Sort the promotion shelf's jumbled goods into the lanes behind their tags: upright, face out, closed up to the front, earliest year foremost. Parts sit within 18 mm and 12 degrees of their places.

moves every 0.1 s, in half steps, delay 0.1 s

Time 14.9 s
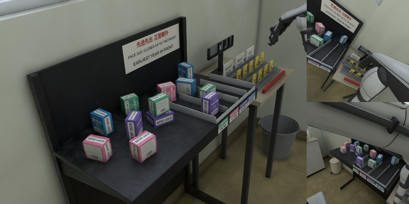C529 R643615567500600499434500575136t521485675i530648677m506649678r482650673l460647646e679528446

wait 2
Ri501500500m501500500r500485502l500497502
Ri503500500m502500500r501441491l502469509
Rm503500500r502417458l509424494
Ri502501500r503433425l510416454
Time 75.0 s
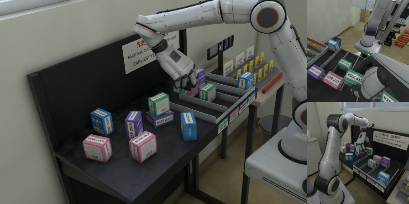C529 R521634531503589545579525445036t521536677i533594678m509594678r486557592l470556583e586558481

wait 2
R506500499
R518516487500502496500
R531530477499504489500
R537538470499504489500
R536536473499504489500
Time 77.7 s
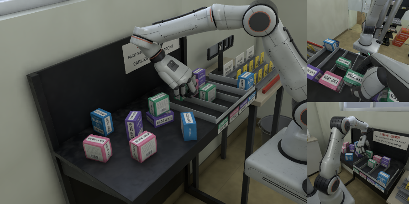C529 R522643531510589545577521440036t521536677i533594678m509594678r486557592l470556583e581561483

hold
R517498488
R529498478499500498500
R524498480498500496500
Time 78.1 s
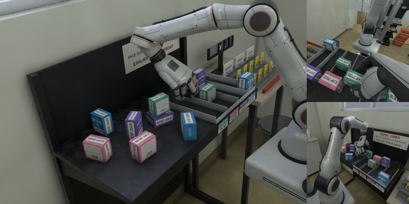C529 R524643529510589545578521440036t521536677i533594678m509594678r486557592l470556583e584559482

hold
hold
R504498500
hold
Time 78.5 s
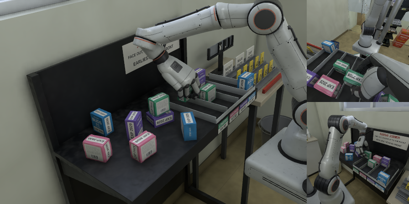C529 R525643528512589544578519440036t521536677i533594678m509594678r486557592l470556583e584559482

R503502501
R502528499499500503500
R502552499
R504550500499500503500
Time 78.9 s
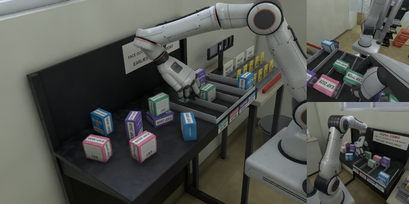C529 R526647527511589544578520440036t521536677i533594678m509594678r486557592l470556583e583560482

R504534498
R504516498
hold
hold
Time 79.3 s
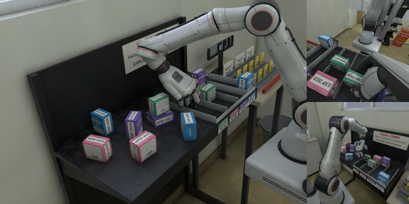C529 R526654527511589544578520440036t521536677i533594678m509594678r486557592l470556583e582560483

hold
hold
R503498501t500501500i500500499m499500500l500500501
Rt500495500i500506500m500506500r500500501
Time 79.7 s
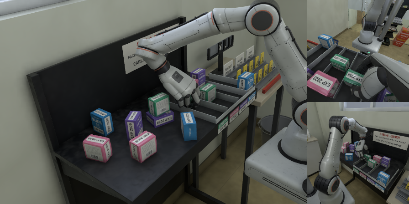C529 R526654527510589543578520440037t521536677i533594678m509595678r486557592l470556583e582560483

Rt500490500i500512500m500512500l500500501
Rt500490500i500512500m500512500r500500501
Rm500508500
hold
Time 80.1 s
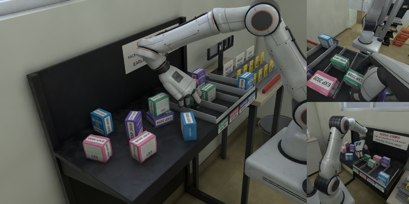C529 R525654527510589543578520440061t521526677i534607678m509608678r486557593l470556584e582560483

hold
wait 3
R503474501
R501432502
R502402504501490502500
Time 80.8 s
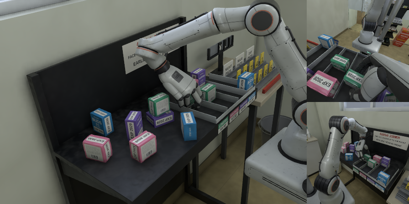C529 R525650528510589543578520440062t521525677i534608678m509609678r486557593l470556584e584559482

R505396502500472504500
R508420503499452507500
R511458504497438508500
R511488506497430508500
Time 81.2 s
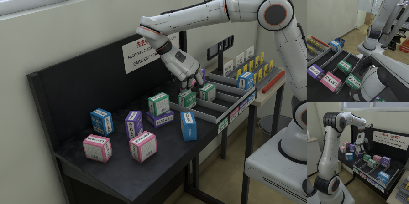C529 R525632528494590543590524462062t521525677i534608678m509609678r486557593l470556584e596553476

R511496506495426509500
R510496508493426510500
R509496509491426509500
R509498509490426507500
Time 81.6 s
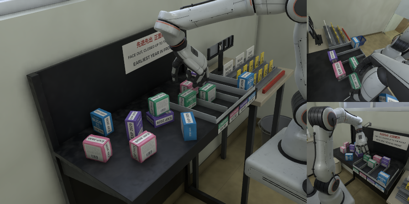C529 R525631529468591527595530513062t521525677i534608678m509609678r486557593l470556584e614548470

R507498510491426504500
R506496513490426502500
R504496514489428501500
R502498514489428501500
